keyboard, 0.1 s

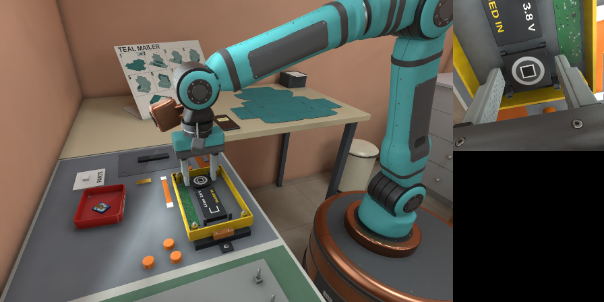R -58 357 499, 1 100 0, -94 1 -34, 56. Base. Camera 395, 1 49 87, 100 -2 0

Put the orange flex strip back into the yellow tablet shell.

> a3 r17 w2
